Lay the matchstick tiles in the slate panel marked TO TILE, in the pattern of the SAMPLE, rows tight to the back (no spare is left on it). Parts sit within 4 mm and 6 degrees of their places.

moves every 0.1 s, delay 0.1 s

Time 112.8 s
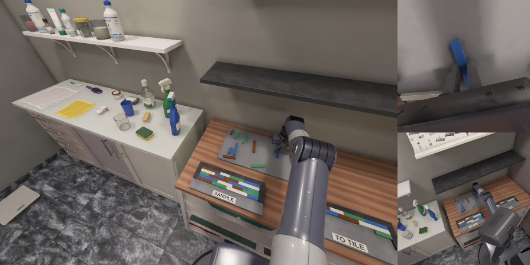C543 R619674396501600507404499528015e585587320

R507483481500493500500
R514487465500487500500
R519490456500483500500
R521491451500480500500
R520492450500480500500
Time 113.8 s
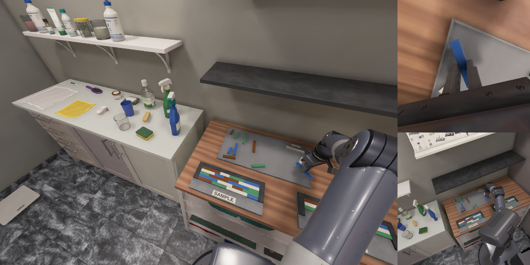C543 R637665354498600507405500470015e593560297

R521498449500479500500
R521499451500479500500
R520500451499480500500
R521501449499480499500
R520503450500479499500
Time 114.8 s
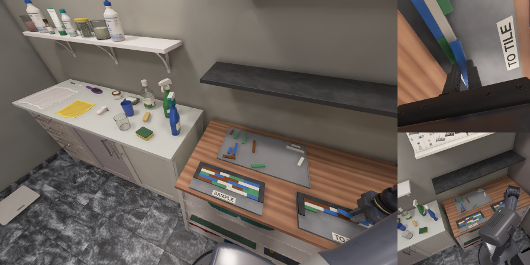C543 R660667301494600504452501412015e606553271

R509504477499491499500
R503501492
hold
R499499500500500500500
hold
R499500500
R499504500
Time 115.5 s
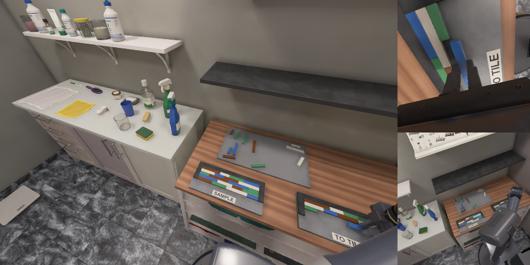C543 R663669293494600503463500407015e609554267

R499508500
R500509501
R501507501
R502504500
R502501498
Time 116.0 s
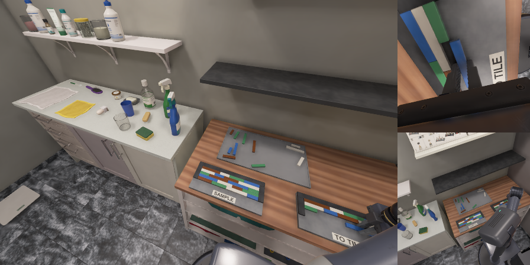C543 R664673293494600503463500407015e611556268

hold
hold
hold
R500500499500500500510
R500500499500500500507
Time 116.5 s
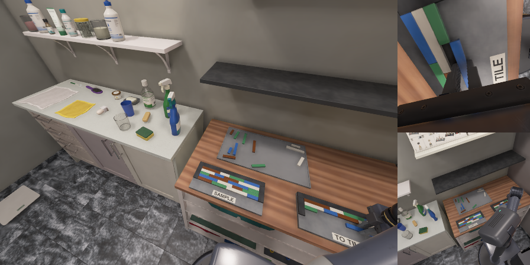C543 R664673293494600503463500407015e611557268

hold
R500499500
R499496500
R498490500
R495489492
R489494478
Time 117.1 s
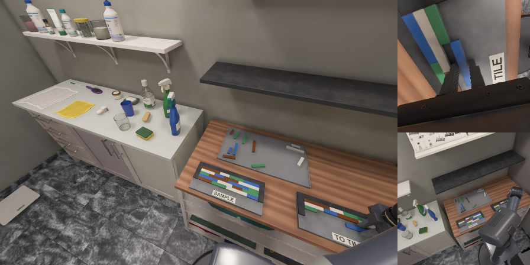C543 R664672293494600503463500407022e610556267

R488501476
R493507487
R500509501
R506505513
R507500514
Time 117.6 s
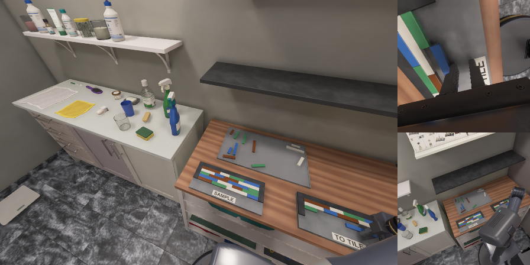C543 R661673286494600503463501407022e609553264

R503499507
hold
hold
R497494494
R493489491
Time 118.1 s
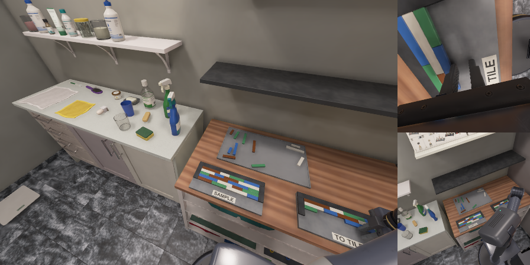C543 R662673290494600503463500407022e610555266

R486488507500506500500
R479491529500512500500
R473493543500515500500
R471494547500517500500
R471495546501517500500
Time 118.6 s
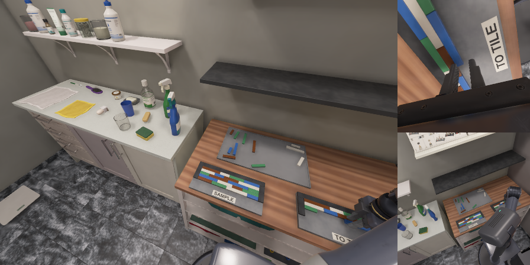C543 R652668301494600504447500415022e604550269

R470494547501517500500
R471495546500517500500
R470496548500518500500
R471497546501517501500
R471497546501517501500
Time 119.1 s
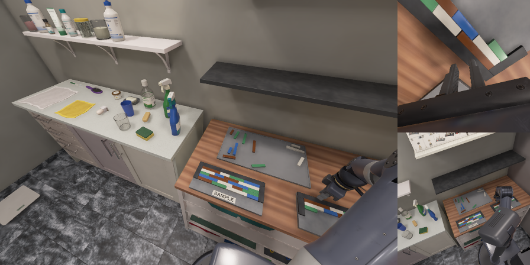C543 R636665327496600506422500437022e594549281

R471498546500517500500
R470498547500518500500
R471498547501518500500
R472499546501517500500
R471499547501517500500
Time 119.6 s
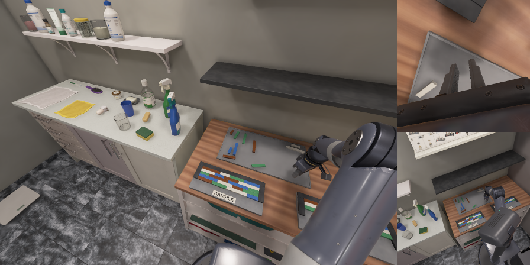C543 R621665352498600507406500465022e586552293

R470500547500517501500
R471500546501517501500
R471501546501517500500
R471501547500518500500
R471501546500518500500
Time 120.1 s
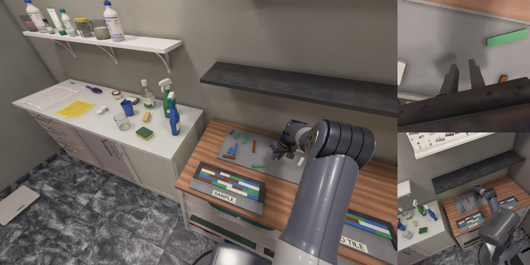C543 R604665378500600507400500496022e578560307

R471502547501517500500
R472503545501516500500
R474504542501516500500
R477504536501514500500
R487502520501508500500
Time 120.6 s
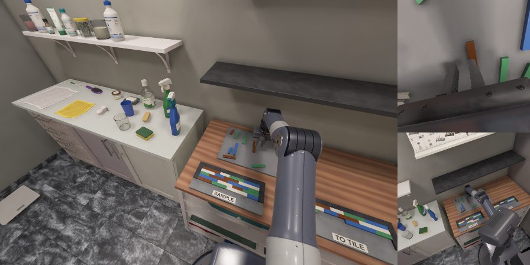C543 R589667403502600507404500527022e570577320

R496500506
hold
hold
R501506499500500501500
R502514499
R502516499
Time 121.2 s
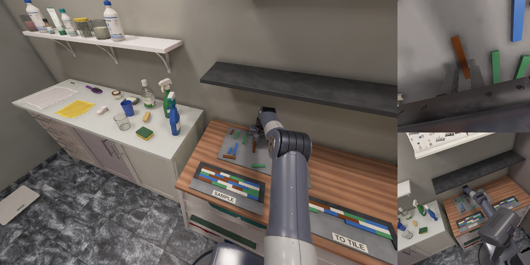C543 R587669406502600507405499531022e568583324

R501513498
R500507498
R500502499
hold
hold
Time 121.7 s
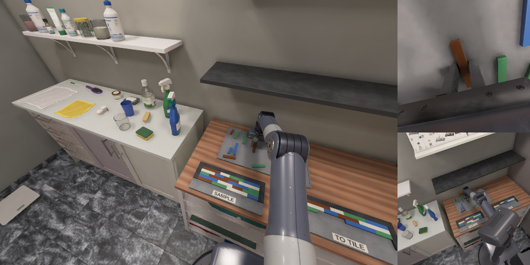C543 R587675406501600507405499531022e569586325

R500499499500500500478
hold
hold
hold
R500498499
R500491499
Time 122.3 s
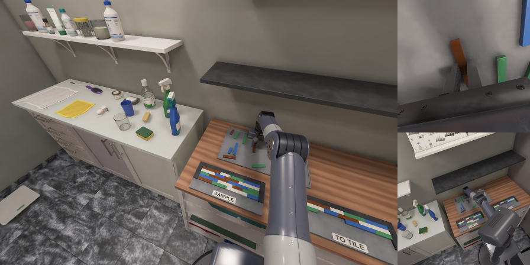C543 R587674406501600507405499531015e569586325

R502484496500499500500
R509483481500493500500
R518487465500486500500
R523489454500482500500
R524491450500480500500
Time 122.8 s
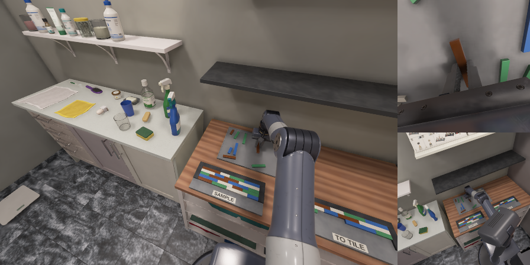C543 R591669399501600507402499521015e570576320

R525492448500479500500
R525494449500479500500
R525495450499480500500
R525496449499479500500
R524497450500479500500
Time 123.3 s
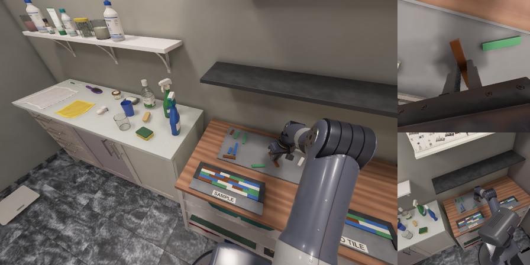C543 R605665372498600507401499483015e577558304

R525497448500479500500
R525498448500479500500
R525499449499479499500
R525500448499479499500
R525501450500480500500
